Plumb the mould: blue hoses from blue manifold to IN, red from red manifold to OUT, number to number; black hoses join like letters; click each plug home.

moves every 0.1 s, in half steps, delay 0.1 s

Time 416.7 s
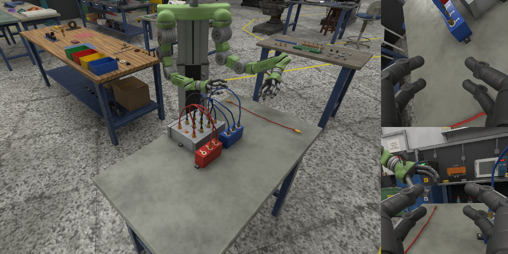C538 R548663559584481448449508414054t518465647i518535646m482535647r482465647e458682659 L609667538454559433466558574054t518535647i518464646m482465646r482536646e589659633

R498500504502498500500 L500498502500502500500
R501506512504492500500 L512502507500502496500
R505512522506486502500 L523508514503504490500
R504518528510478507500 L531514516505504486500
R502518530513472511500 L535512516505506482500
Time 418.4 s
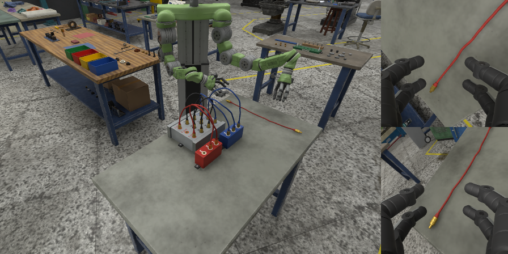C538 R555677579586550509485542411054t518465647i518535646m482535647r482465647e467665640 L635678550477588459511545589054t518535647i518464646m482465646r482536646e598650627

R526518534517500551500e550464471 L531508520515512483500
R528518534513504551500e554466477 L533510520515512483500
R528520534509508551500e557466480 L533508520515514483500
R530520536507510551500e559458488 L531506522515514485500e507494490
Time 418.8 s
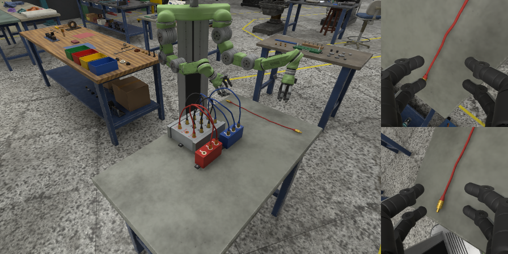C538 R561683587559579517467543416054t518465647i518535646m482535647r482465647e479655634 L643681554486595472525531592054t518535647i518464646m482465646r482536646e601647623

R530524538503512550500 L531508522517512485500
R530524536499514548500 L531508522517512485500
R530524536495516546500 L529508520517512487500
R528526534491516544500 L531508522517512487500
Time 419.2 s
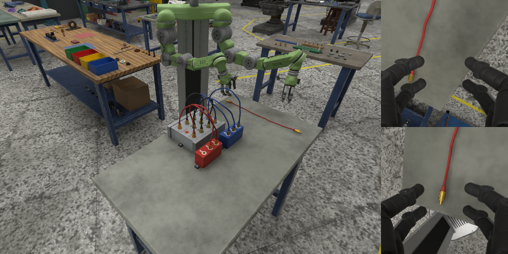C538 R567689594530595514446528421054t518465647i518535646m482535647r482465647e492647634 L651683559493599484537517592054t518535647i518464646m482465646r482536646e603645621

R526526532489514539500 L533506522517512489500
R520526527488514533500 L533508522517512489500
R515524519488512525500e546496507 L531508520512510493500e509492491
R505520510491508515500e524502502 L523506518506506494500e512498495
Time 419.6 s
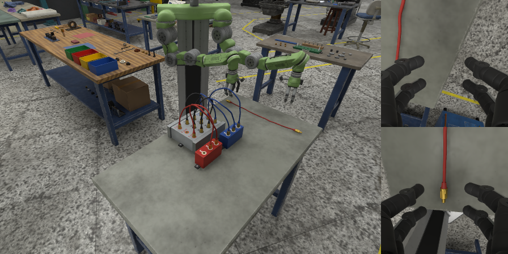C538 R571694600504600504433506426054t518465647i518535646m482535647r482465647e503642636 L658686563500600497545503589054t518535647i518464646m482465646r482536646e606643618

R500510504 L511502511
L502498504
R496498502500500500500
hold
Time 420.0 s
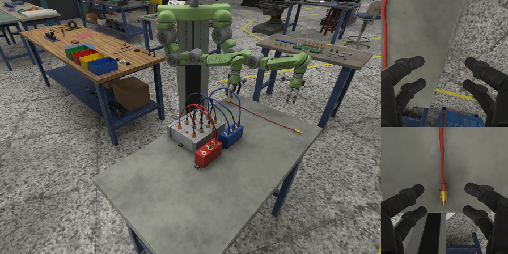C538 R572697600499600501431500427054t518465647i518535646m482535647r482465647e505643636 L661687565501600498547501588054t518535647i518464646m482465646r482536646e606643619

hold
hold
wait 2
L494496504
R498496504
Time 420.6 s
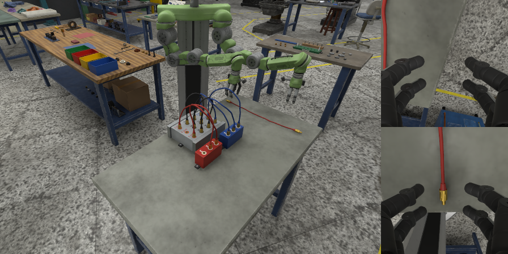C538 R572697600499600501431500428054t518465647i518535646m482535647r482465647e505642636 L661687565501600498547501588054t518535647i518464646m482465646r482536646e607643619

L496496504
R498498502 L498496504502500500500
hold
R498504502t500503500i500497500m500497500r500503500
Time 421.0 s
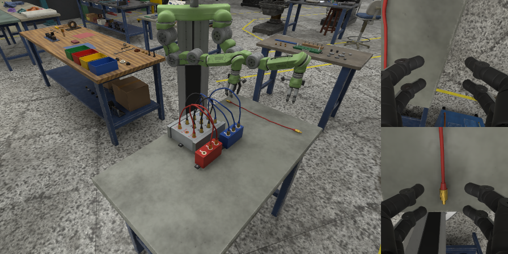C538 R572696600499600501431500427054t518465647i518535646m482535647r482465647e505642636 L661686565501600499547501588054t518535647i518464646m482465646r482536646e606643619

R498518504t500509500i500491500m500491500r500509500
R498538506t500512500i500488500m500488500r500512500
R498552506t500511500i500488500m500488500r500512500
R500556506t500507498i500490498m500489497r500511497
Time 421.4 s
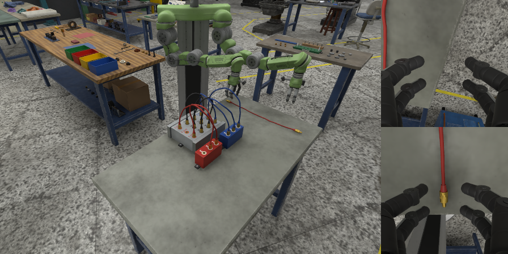C538 R572700600499600502431500428040t518473647i518529646m482528647r482471647e505644637 L661686565501600499547500588054t518535647i518464646m482465646r482536646e606643618

R500552504t500523491i500468487m500467486r500533486
R498544504t500503499i500496499m500496499r500504499
R496534502t500514495i500482493m500482493r500518493
R498526502t500488505i500515506m500515506r500486506
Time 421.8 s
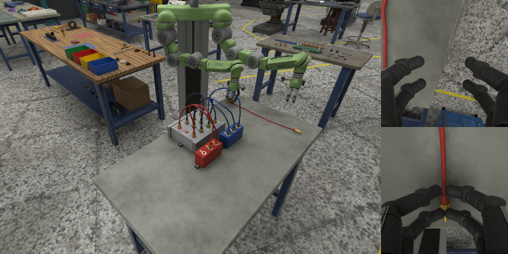C538 R572711601499600502431500427000t518491642i518506640m482506641r482493641e505650637 L661686565501600499547500588054t518535647i518464646m482465646r482536646e606643618

R496524502m500516507r500485506
R494524502m500519507r500483506
Rt500496501i500507502m500514505r500493502
Rm500505502
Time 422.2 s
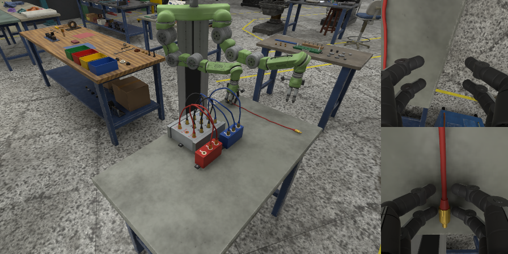C538 R572714601499600502431500427021t518481646i518518645m482519646r482480646e505651637 L661686565501600499547500588054t518535647i518464646m482465646r482536646e607643618

Rt500502500i500499501m500498501r500503500
Rt500504500i500497501m500496500r500505500
Rm500495500
R498506504500500500500t500504500i500496500m500495500r500505500
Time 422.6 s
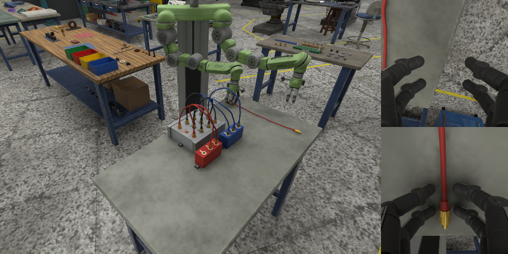C538 R572714600499600501431500428021t518482646i518518646m482520647r482480647e505651637 L661686565501600499547500588054t518535647i518464646m482465646r482536646e607643618

Rt500504500i500496500m500495500r500505500
Rt500504500i500496500m500495500r500505500
Rt500504500i500496500m500495500r500505500
Rt500504500i500496500m500501500r500499500
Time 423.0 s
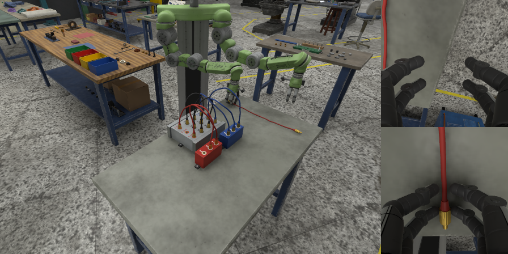C538 R572714600499600501431500428012t518487646i518515646m482516647r482485647e505651637 L661686565501600499547500588054t518535647i518464646m482465646r482536646e607643618

Rt500504501i500496501m500501500r500499500
Rt500504501i500496501
Rt500504500i500496500
Rt500506500i500494500m500499500
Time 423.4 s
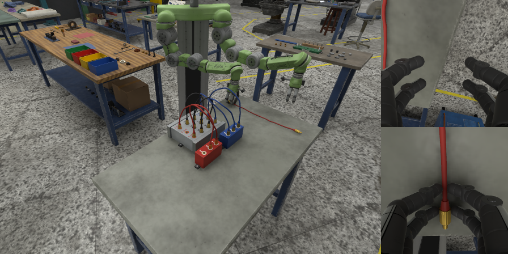C538 R572714601499600501431500428005t518490647i518511647m482517647r482484647e505651637 L661686565501600499547500588054t518535647i518464646m482465646r482536646e607643618

Rt500507499i500493499
Rt500503498i500496498m500498499r500502499
Rt500523487i500468482m500469485r500531485
Rt500538472i500450458m500450463r500550463
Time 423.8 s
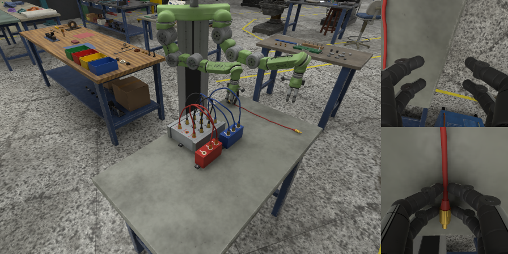C538 R573714601500600500431500428004t518492648i518512648m482517647r482484647e505651637 L661686565501600499547500588054t518535647i518464646m482465646r482536646e607643618

R494504504t500545460i500443439m500444445r500556445
R494490504m500444446r500554446 L492500497
R492474503t500544461i500443440r500553447 L484502493
R480464499500496500500t500544462i500443441m500444447r500553448 L465506480
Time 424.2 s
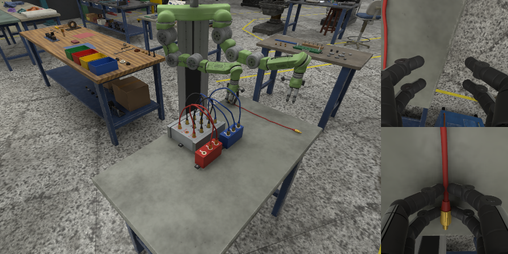C538 R572714601499600501431500428002t518493646i518511647m482515646r482489645e504651637 L661687565501600499547500588054t518535647i518464646m482465646r482536646e606643618

R460466495500492500500 L446510468
R432474492500486500500 L431516455
R409480486500482500500 L425518451
R395488485502480502500 L427518451
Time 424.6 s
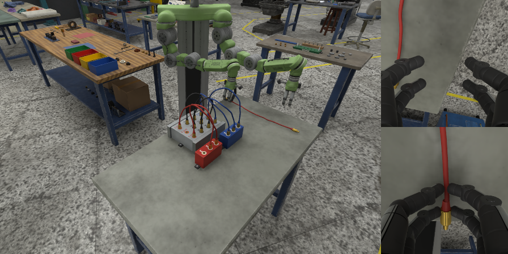C538 R562707599499600500437500423002t518493646i518511646m482515646r482489645e494651639 L650690556501600499547500588054t518535647i518464646m482465646r482536646e599645614

R393492483502480502500 L431518455
R395494485500480502500 L437516458
R397494485500482502500 L439518460
R409492488500488502500 L444512464
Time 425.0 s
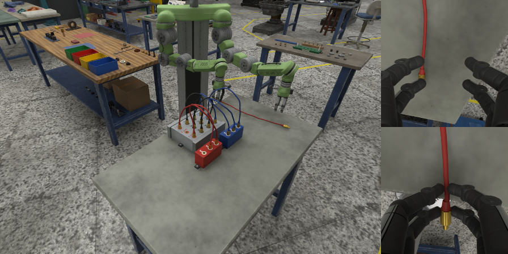C538 R543706596499600501447500415002t518493646i518511646m482515646r482489645e483653642 L637693547501600500547500588054t518535647i518464646m482465646r482536646e594647611

R422492491500492502500 L450510469
R436492492500494502500 L460508473
R450494493 L469508480
R472496496 L481504489
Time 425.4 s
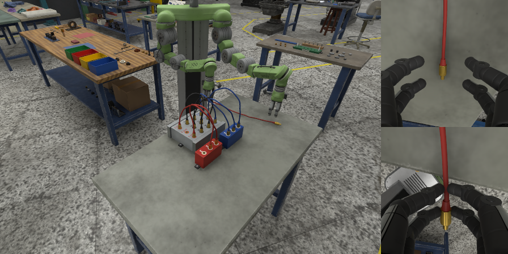C538 R527704593499600500453500412002t518493646i518511646m482515646r482489645e473656646 L627696540501600499547500588054t518535647i518464646m482465646r482536646e589647607

hold
hold
hold
hold
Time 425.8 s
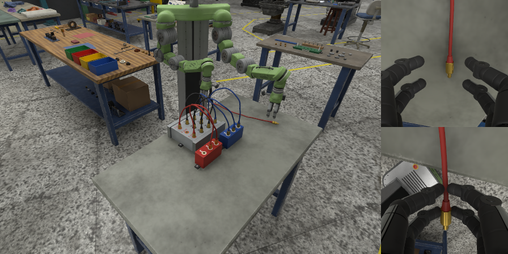C538 R524704592498600501453500412002t518493646i518511646m482515646r482489645e472657646 L625697538501600499547500588054t518535647i518464646m482465646r482536646e588647606

L499514508t500497500i500503500m500503500r500497500
L501534512500498498500t500491500i500508500m500509500r500491500
L503550514500496498500t500488500i500512500m500512500r500488500
L503552512t500489500i500511500m500512500r500488500
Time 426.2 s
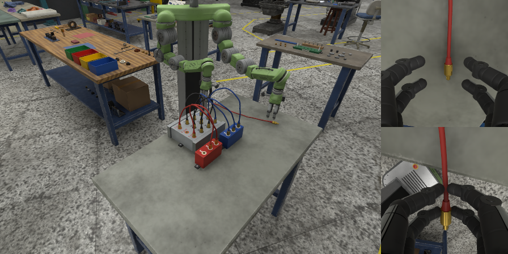C538 R524704592498600501453500412002t518493646i518511647m482515646r482489645e472657646 L626702540502600499546500589045t518530647i518469646m482469646r482531647e588651608

L501548510498498500500t500495500i500504500m500505500r500495500
L499542508t500497500i500504500m500504500r500496500
L500532504t500496499i500505499m500505499r500495499
L498528504t500488496i500516495m500516495r500484495
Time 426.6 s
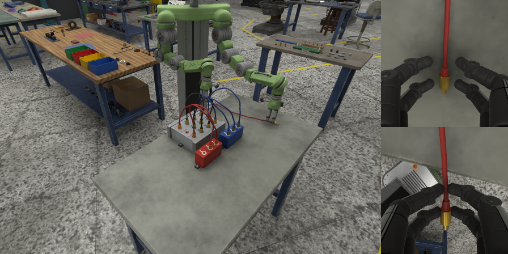C538 R524704592498600501453500412002t518493646i518511647m482515646r482489645e472657646 L627711541502600499545500589030t518522647i518476646m482477646r482523646e588654609

L498514502t500499500i500501500m500502500r500498500
Lt500504501m500496501r500503501
Lt500508503i500493503m500493502r500506502
Lt500508502r500505501
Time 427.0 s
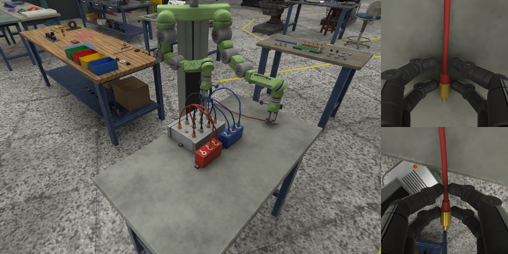C538 R524704592498600501453500412002t518493646i518511647m482515646r482489645e472657646 L627714541502600499545500589017t518516645i518483645m482483645r482518646e588655609

Lt500502502i500500502m500502501r500499501
Lt500498501i500503501m500504500r500496500
Lt500497501m500505500
Lt500495500i500505500m500505500r500495500
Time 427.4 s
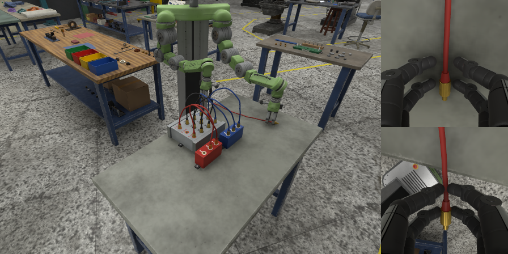C538 R524704592498600501453500412002t518493646i518511647m482515646r482489645e472657646 L627714541502600499545500589021t518518647i518482647m482481647r482518647e588655609

Lt500495500i500505500m500505500r500495500
Lt500495500i500505500m500505500r500495500
Lt500495500i500505500m500501500r500500499
Lt500495500i500505500r500500499
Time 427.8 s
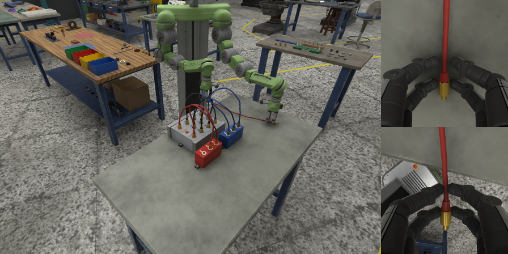C538 R524704592498600501453500412002t518493646i518511647m482515646r482489645e472657646 L627714541502600499545500589010t519513647i518487647m482485647r482515647e588655609

Lt500495500i500505500m500500499
Lt500495500i500505500
Lt500494500i500506500r500500501
Lt500493499
